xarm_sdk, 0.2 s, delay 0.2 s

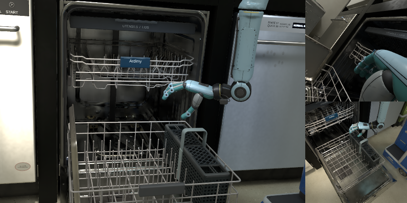R 543 602 323, 33 56 -77, 38 66 64, 87, tips 18 2 148, 25 107 149, 5 108 149, -15 107 145, -32 107 130. Camera -684 1037 725, 92 -26 -29, -24 -97 8
arm.set_servo_cartesian([543.2, 602.3, 323.4, 139.9, 0.2, 149.8])
arm.set_gripper_position(650)
arm.move_thumb(17.5, 2.2, 147.8)
arm.move_index(25.0, 107.1, 149.1)
arm.move_middle(4.9, 107.5, 149.4)
arm.move_ring(-14.6, 107.3, 145.0)
arm.move_little(-31.9, 107.0, 129.6)

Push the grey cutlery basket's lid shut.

arm.set_servo_cartesian([540.6, 605.5, 336.2, 140.0, 0.1, 149.9])
arm.set_gripper_position(636)
arm.move_thumb(17.6, 3.5, 147.8)
arm.move_index(25.0, 107.3, 149.1)
arm.move_middle(5.0, 107.7, 149.5)
arm.move_ring(-14.5, 106.8, 144.9)
arm.move_little(-32.6, 110.0, 128.4)
